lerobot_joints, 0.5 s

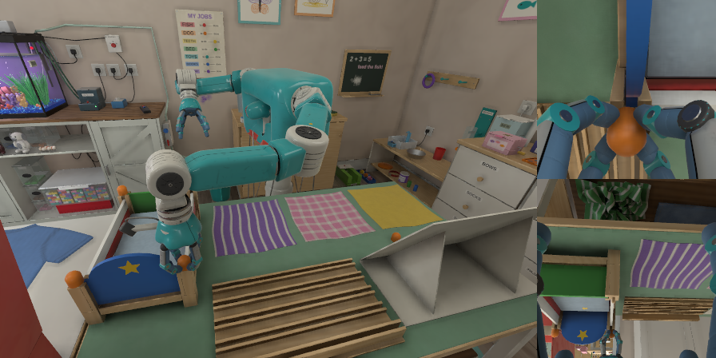R joints 75 39 -52 115 -96 74 140, 396 7 226, 7 55 -83, -62 67 40, 126, tips 0 -73 123, 72 0 123, 0 72 123, -72 0 123. L joints 58 69 -45 59 -98 93 -57, 524 556 131, 1 0 -100, 54 -84 1, 17, tips 0 16 121, 16 0 121, 0 -14 121, -14 0 121. Torso joints 394. Base. Camera 526 954 546, -38 -78 -50, -91 42 3
{"right_j1.pos": 74.8, "right_j2.pos": 38.5, "right_j3.pos": -52.2, "right_j4.pos": 114.7, "right_j5.pos": -95.7, "right_j6.pos": 73.8, "right_j7.pos": 140.4, "right_grip.pos": 100, "right_thumb_x.pos": 0.0, "right_thumb_y.pos": -72.6, "right_thumb_z.pos": 123.2, "right_index_x.pos": 72.4, "right_index_y.pos": 0.0, "right_index_z.pos": 123.3, "right_middle_x.pos": 0.0, "right_middle_y.pos": 72.4, "right_middle_z.pos": 123.3, "right_ring_x.pos": -72.4, "right_ring_y.pos": 0.0, "right_ring_z.pos": 123.3, "left_j1.pos": 58.4, "left_j2.pos": 69.2, "left_j3.pos": -45.0, "left_j4.pos": 59.5, "left_j5.pos": -98.5, "left_j6.pos": 93.0, "left_j7.pos": -57.0, "left_grip.pos": 13, "left_thumb_x.pos": 0.0, "left_thumb_y.pos": 15.8, "left_thumb_z.pos": 120.9, "left_index_x.pos": 15.9, "left_index_y.pos": 0.0, "left_index_z.pos": 121.0, "left_middle_x.pos": 0.0, "left_middle_y.pos": -14.1, "left_middle_z.pos": 121.4, "left_ring_x.pos": -14.1, "left_ring_y.pos": 0.0, "left_ring_z.pos": 121.3, "t1.pos": 393.5, "forward.pos": 0.0, "left.pos": 0.0, "turn_left.pos": 0.0}

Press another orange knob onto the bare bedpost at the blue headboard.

{"right_j1.pos": 74.7, "right_j2.pos": 38.6, "right_j3.pos": -52.2, "right_j4.pos": 114.9, "right_j5.pos": -95.7, "right_j6.pos": 73.7, "right_j7.pos": 140.4, "right_grip.pos": 100, "right_thumb_x.pos": 0.0, "right_thumb_y.pos": -72.5, "right_thumb_z.pos": 123.2, "right_index_x.pos": 72.3, "right_index_y.pos": 0.0, "right_index_z.pos": 123.3, "right_middle_x.pos": 0.0, "right_middle_y.pos": 72.3, "right_middle_z.pos": 123.3, "right_ring_x.pos": -72.3, "right_ring_y.pos": 0.0, "right_ring_z.pos": 123.3, "left_j1.pos": 58.6, "left_j2.pos": 69.5, "left_j3.pos": -45.0, "left_j4.pos": 60.0, "left_j5.pos": -98.2, "left_j6.pos": 93.5, "left_j7.pos": -56.7, "left_grip.pos": 1, "left_thumb_x.pos": 0.0, "left_thumb_y.pos": -16.3, "left_thumb_z.pos": 94.8, "left_index_x.pos": -25.9, "left_index_y.pos": 0.0, "left_index_z.pos": 77.4, "left_middle_x.pos": 0.0, "left_middle_y.pos": 28.8, "left_middle_z.pos": 75.5, "left_ring_x.pos": 28.9, "left_ring_y.pos": 0.0, "left_ring_z.pos": 74.6, "t1.pos": 393.8, "forward.pos": -0.2, "left.pos": 0.0, "turn_left.pos": 0.0}
